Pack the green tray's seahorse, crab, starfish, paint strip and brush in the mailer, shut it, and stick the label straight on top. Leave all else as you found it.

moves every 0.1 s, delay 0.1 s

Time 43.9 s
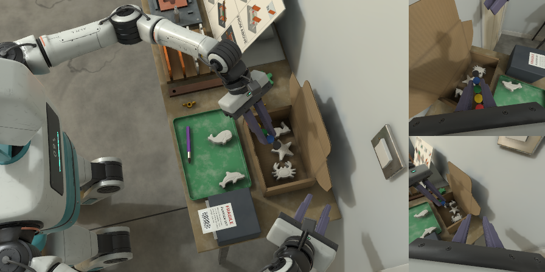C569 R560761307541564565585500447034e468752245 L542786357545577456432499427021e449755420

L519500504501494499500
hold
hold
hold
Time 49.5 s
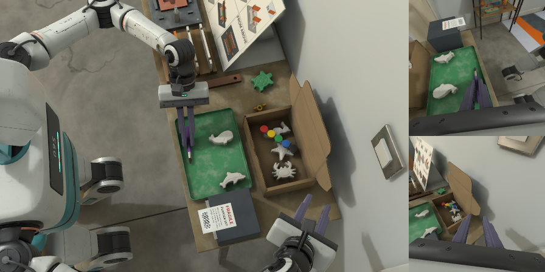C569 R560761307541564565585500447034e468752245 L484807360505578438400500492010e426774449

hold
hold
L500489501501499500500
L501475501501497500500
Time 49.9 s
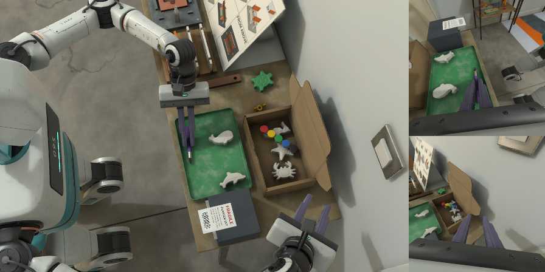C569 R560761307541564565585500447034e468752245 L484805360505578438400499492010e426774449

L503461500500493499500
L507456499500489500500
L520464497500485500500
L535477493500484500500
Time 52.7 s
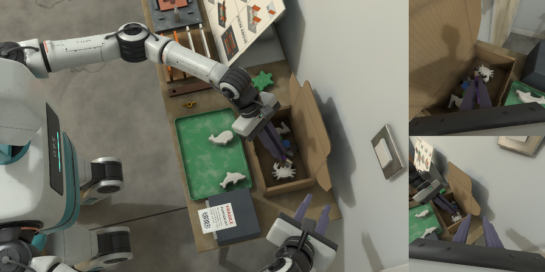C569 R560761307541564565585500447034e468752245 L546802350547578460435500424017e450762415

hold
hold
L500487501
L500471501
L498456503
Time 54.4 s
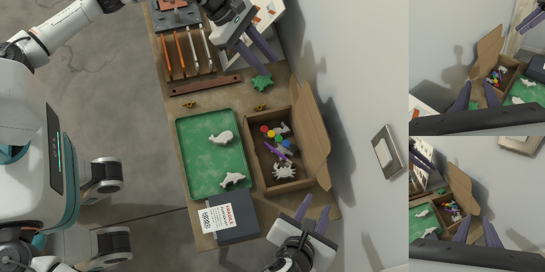C569 R560761307541564565585500447034e468752245 L538761398564565459446500416034e432753447

L501499507
hold
L500500499500499500500
hold
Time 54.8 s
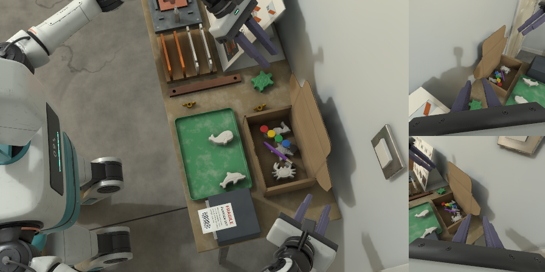C569 R560761307541564565585500447034e468752245 L538761400565564459447500415034e432753448

hold
R504506506 L506506497
R507511512 L512512493
R509515515 L515516491
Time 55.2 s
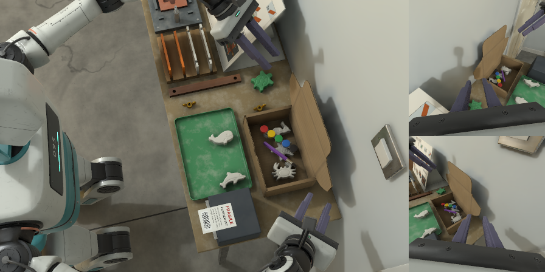C569 R561764310540564565585500447034e469753247 L541763398565564459447500415034e433754446

R510515515 L515515491
R510515516 L515515491
R510515515 L516515491
R510515515 L516515491
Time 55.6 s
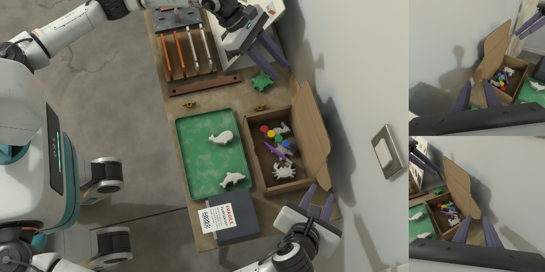C569 R565770316540564565585500447034e471754254 L548770394565564459447500415034e437756441

R510515515 L515514491
R509513514 L513513491
R506511513 L511511491
R504508512 L508508491500499500500
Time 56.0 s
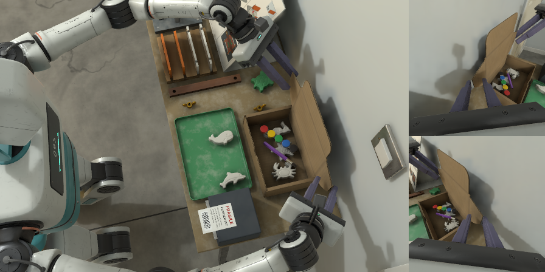C569 R569776322540564565585500447034e472755260 L553776390565564459447500415034e441757436

R503506510500503500500 L506505492500497500500
R500502505499509500500 L502503496500491500500
R496501501499514500500 L497501497500485500500
R495500500500517500497 L495500498500483500500
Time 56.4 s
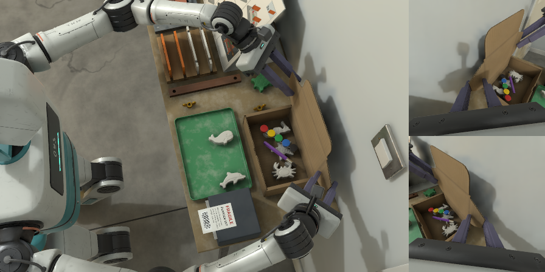C569 R569777325548565559578500437035e471758257 L554778388569565468459500409034e441757436

R495500501501517500509 L495500497500483500500
R494500501501517500500 L496500497500483500500
R494501502500517501500e497504495 L496500496500483500500
R494501502500517501500 L496500496500483500500
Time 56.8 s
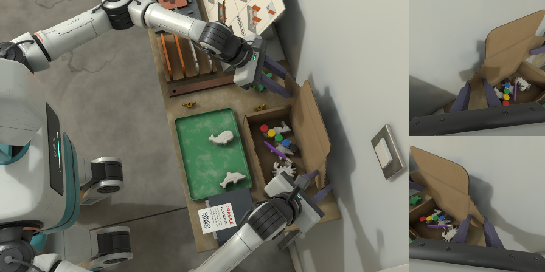C569 R567777324563564544558499418035e470760251 L552778388575565488484501401035e442756435

R495501503500517502500 L495500495499483501500
R494501503500517503500 L495500494499483503500
R493501504499516504500 L495500493499483504500
R492502505498515507500 L495501491499484507500
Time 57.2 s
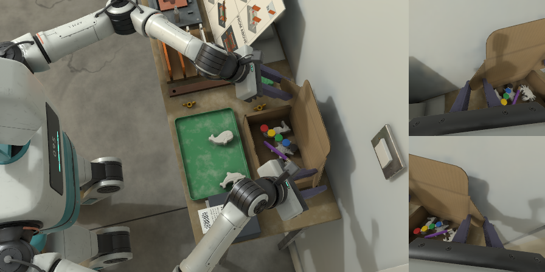C569 R564777325570567526534500406035e471758254 L550778386574567508511500401035e446753428

R491503506497514510500 L494501490498486509500
R488503508497511513500 L492502487497490513500
R486502511497507515474 L491502484497494515474
R484500512497503516500 L490500483497497515500
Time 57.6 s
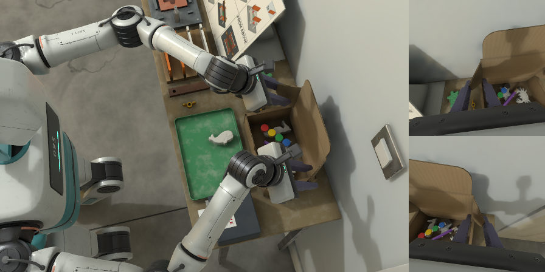C569 R560778328560579511518500402034e473752267 L547779381559579516527500404034e451747414

R485499511497501514500 L491498483496499513500
R490498507499500508500 L494498489497500508500
R496499503500500503500
hold
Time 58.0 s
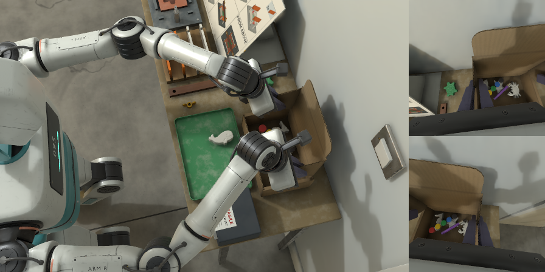C569 R556778331549586509517500401007e473747275 L545778377548587514527500404007e452743406

hold
hold
hold
R500500500500500500497 L500500500500500500497
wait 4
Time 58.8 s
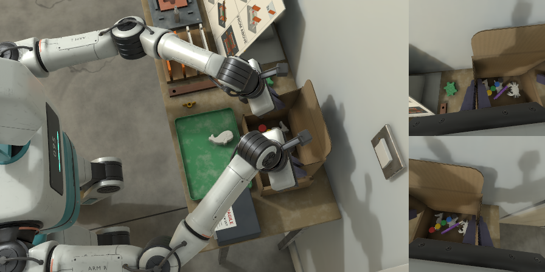C569 R556778331549587508517500401003e473747275 L545778377548587514527500404004e452743406

hold
R499501500501500496500 L499501499501500496500
R496504499502500490500 L496504498502500490500
R493506499503499485500 L493507498503500485500
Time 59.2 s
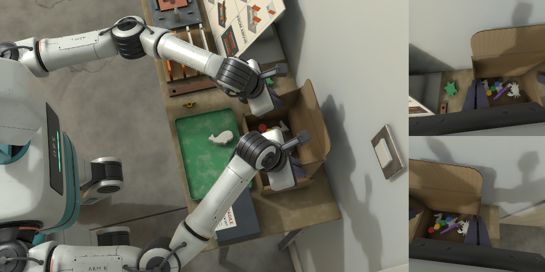C569 R555779331553584509517500401003e473751270 L544779377552584515528500404003e452746411

R492507499504499483500 L492508498503500482500
R492508498504500482500 L492509498503500482500
R493509498504500482500 L493510499503501482500
R494510499504500482500 L494511499504501482500
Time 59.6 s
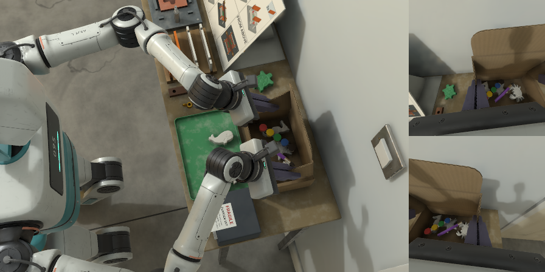C569 R552782330574566513517501401003e471761255 L541782376572567519528498404003e448755423

R494510499503500483500 L495511500504500482500
R495509498503500484500 L496510500503500484500
R496507500503500486500e493508486 L496509500503500486500e497507507
R498506500502500489500e498483487 L497508500502500489500e499498504
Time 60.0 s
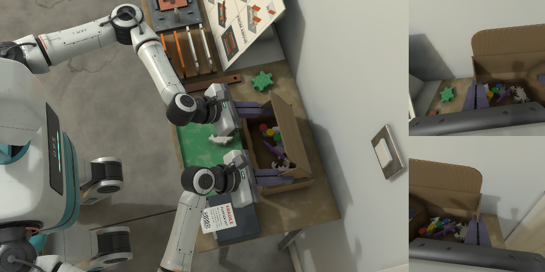C569 R549786329588544516518501402003e467769247 L539786376587544522526496404003e445761428

R499504499501500494500e501479492 L499505500501500494500e499497502
hold
hold
R500500499500500501519
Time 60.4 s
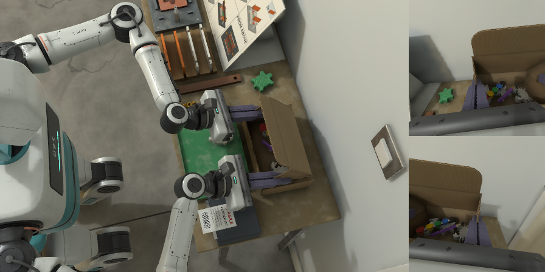C569 R549787329592536517518501402003e467764245 L538788376590536522526495403003e445760429

hold
hold
hold
hold
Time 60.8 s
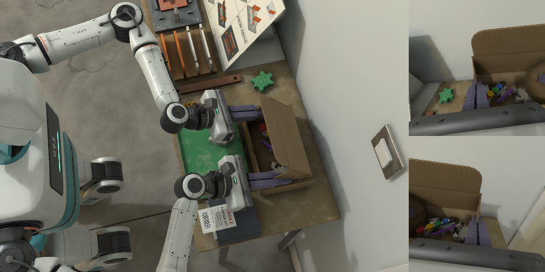C569 R549787329591537517518501402017e467764245 L538788376590537522526495403003e445760429

hold
hold
R493497498
R482493495
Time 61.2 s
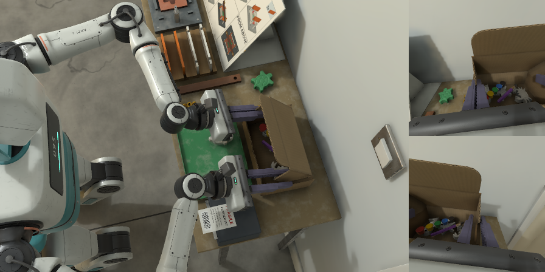C569 R548787329591537517518502402022e467763244 L538788376590537522526495403003e445760429

R476486493503501502500
R475481493507503504519
R479478496511505506500
R486478499513507508500e502489501
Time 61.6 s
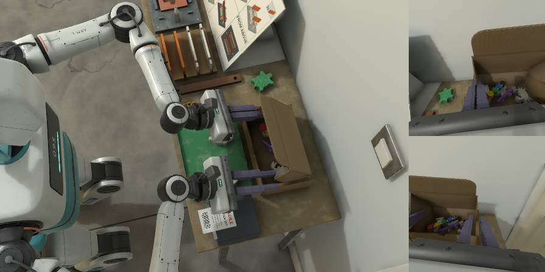C569 R537779326590540518514512402022e465761240 L538788376590537522526495403003e445760429

R490478501515507509500
R491478502515507509500
R491479502515506509500
R492478502514506509500
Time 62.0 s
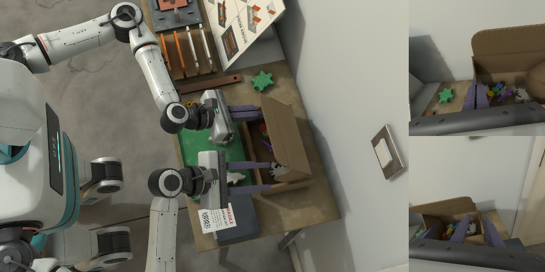C569 R533769326586548519501535406041e466757242 L538788376590537522526495403003e445760429

R491479502514507509500
R491479502515507509500
R491478502515507509500
R491478502515506509500
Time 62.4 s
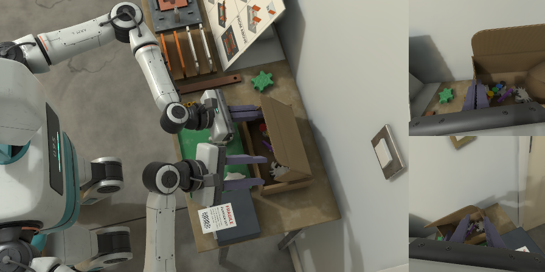C569 R529760327581555522485554417041e468754245 L538788376590537522526496403003e445760429

R493479503514506509500
R496481504514507509500
R499484507514507509500e503492508
R503488508514507509500
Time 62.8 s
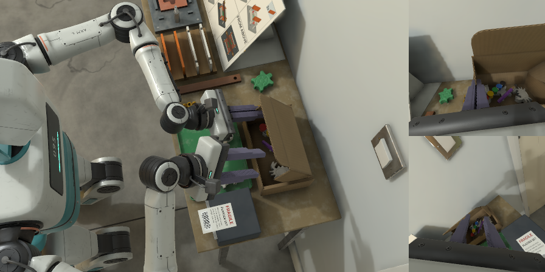C569 R527751329575560527469568433041e469751248 L538788376590537522526495403003e445760429

R507490511514506509500
R510492512514506510500
R512493513514507510500
R513493513514507510500
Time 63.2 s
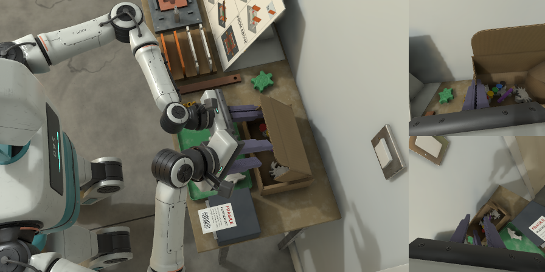C569 R530747334569565533453574452041e471750254 L538788376590537522526496403003e445760429

R513493513514507510500
R513493513514507509500
R513493513514507509500
R513493513514506510500
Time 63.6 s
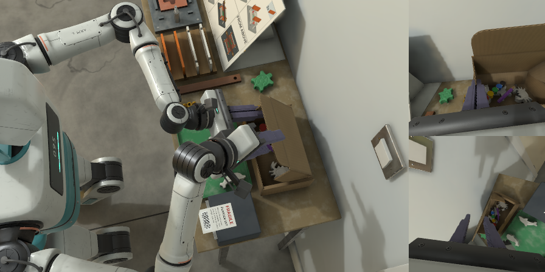C569 R536744340562567540437573474041e472749261 L538788376590537522526496403003e445760429

R514499514511505511500
R515508515507504512500
R511517513503501513500
R505524508498498512500
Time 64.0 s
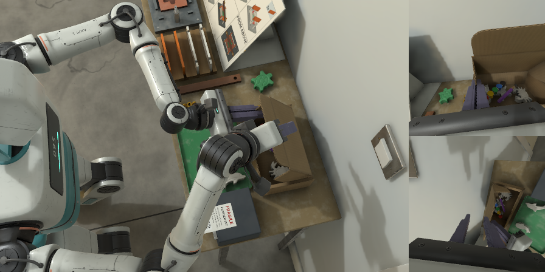C569 R542747346551573545423562486041e473747270 L538788376590537522526495403003e445760429

R498527504496497510500
R491525500496497509500
R489526498496497508500
R493529499496498507500
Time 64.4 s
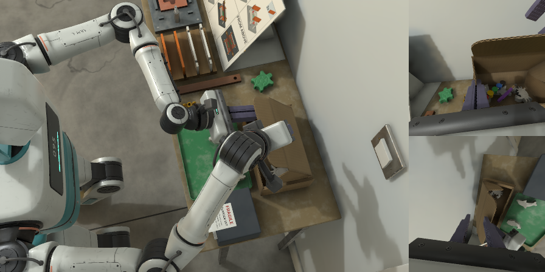C569 R539757347538582543416550479040e473747273 L538788376590536522526495403003e445761429

R500532500497499506500 L501498501
R506530500498499503500
R508526501499500501500 L500498500
R509522501
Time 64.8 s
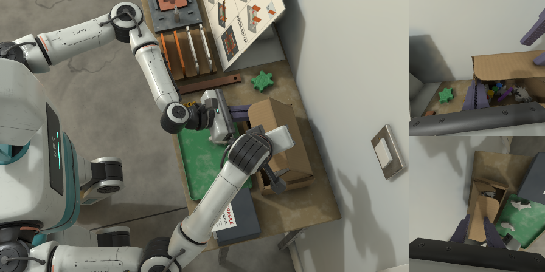C569 R540767347533585541414544477040e474751274 L538788376590537522526496403003e445760429

R509520501
R509518501
R507514500
hold
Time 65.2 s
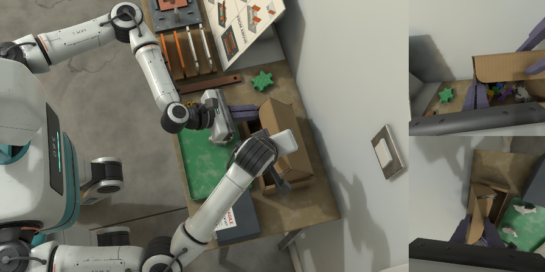C569 R543773348532585541413544477041e474753275 L538788376590537523526496404003e445760429

hold
L499499499499500499513
hold
L500499499
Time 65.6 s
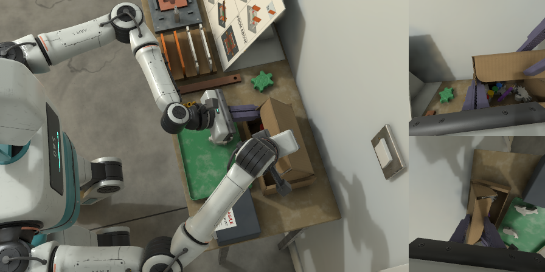C569 R543774348533585541414545477041e474754275 L538788376590537523527496404003e445760428

hold
hold
L493499499e499494503
L482494497e499479505
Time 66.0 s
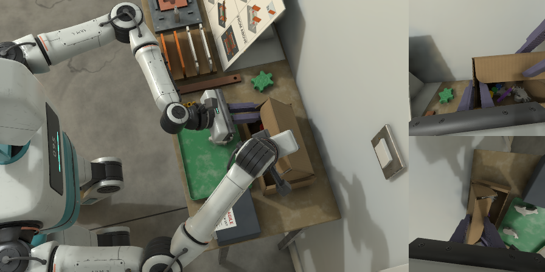C569 R543774348533585541414545477041e474754275 L537787376590537523526495404016e445759429

Re500502500 L473489498500501501500e496471509
L470488502501503503500e492475514
R500505499500500497500 L474488510501505507500
R497509498502500492500 L480488519500509512500
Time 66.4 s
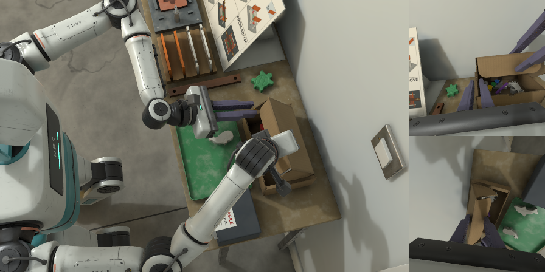C569 R543774348534584541414546477041e474755274 L525782377589540519522497403016e441749435

R495512498502500488500 L488487521500511515500
R494513497502500487500 L497487516501512515500
R494514498503500487500 L508486509501512514500
R494514498503500487500 L517485503501512514500e499490499
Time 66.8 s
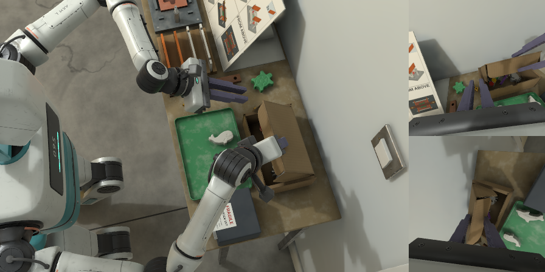C569 R540778347549574545425562479041e472766262 L523776384581559504505501400016e432742446

R495515498503500487500 L523485498500512514500
R496515498503500487500 L525486495500512514500
R496515498502500488500 L522491486501510512500
R496514498502500489500 L517501474501507508500
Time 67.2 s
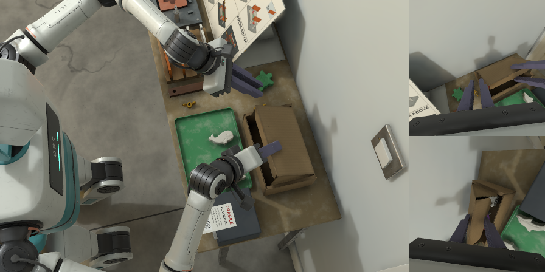C569 R538783346563561548439577482042e467776254 L533770381567574492488500401016e437738439

R497510499502500492500 L512508468500504504500
R499506499 L508513466
R500502500500500499500 L503515473
L498516484
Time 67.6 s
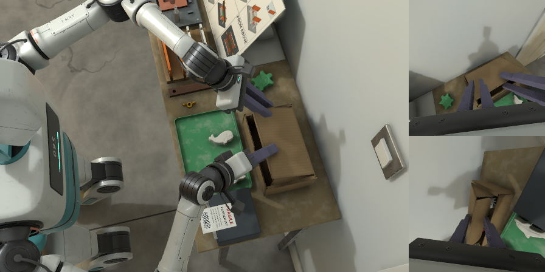C569 R537786346568555549445582484041e465780251 L537775367563577490484500401016e444738428

L497512493
hold
hold
hold
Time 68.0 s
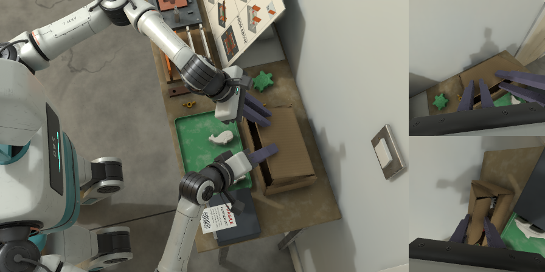C569 R537786346568555549445582484041e465780251 L536778366564576490484500401016e444740428

R495498496500499500505 L498506499
R490494492 L496512498
R483486487500500500500 L495515499
R477480484 L495518499
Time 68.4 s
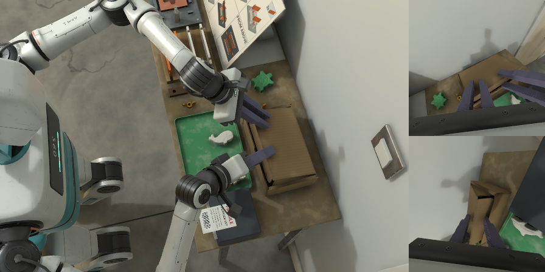C569 R533783343567555549444582484041e464780247 L535781365564576490484500401016e444741429

R472481479501499500500 L496518499
R469486474502498501500 L497516499
R467492469503496501500 L498514500
R466498467504494501500e468498453 L499511500
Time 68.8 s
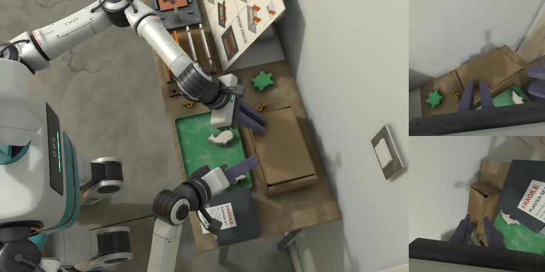C569 R520776332566554552445582485047e457779234 L534788365564576489484500401016e444745430

R465501465505494501493e459494448 L500508500
R465502465505494502500 L500507500
R465502465505493502500
R466501466505493501500 L500501501
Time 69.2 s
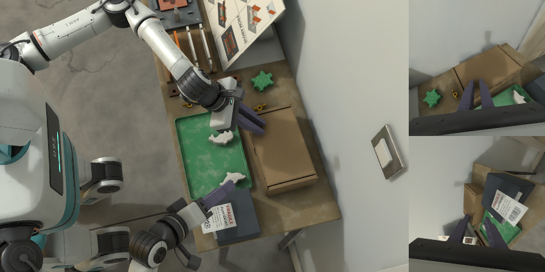C569 R505777316559551562444582486039e437774212 L533791365564576490484500401016e444746431

R469501470505494501500 L501493502
R473502476504495501500 L503485503500502500500
R478503480503496501500 L505481503500504499484
R485512485502497501500 L512484505499509497500
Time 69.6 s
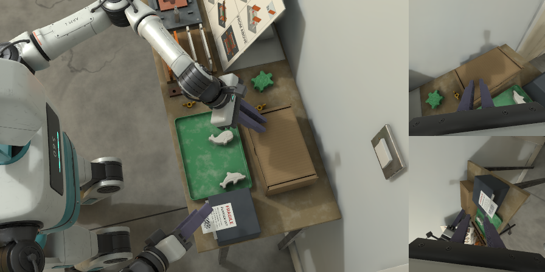C569 R493778305554548569444582487040e411748199 L534785366564576488481500402016e444744431

R493522489502498501500 L520488507498514495500
R498526495 L523492508498517494500
R501524499 L523492508498517494500
R500514501 L521493507498516494500
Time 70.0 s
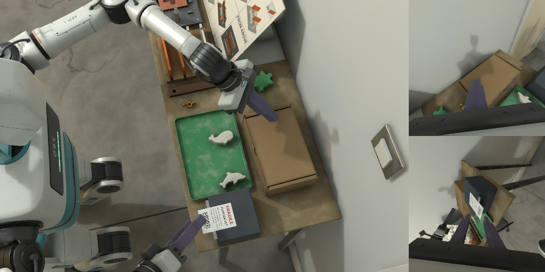C569 R491788302552547571444582487040e407742199 L544781369564571471459499409000e442747434

R500505500 L518494507498514495500
L510496505499508497500
hold
hold
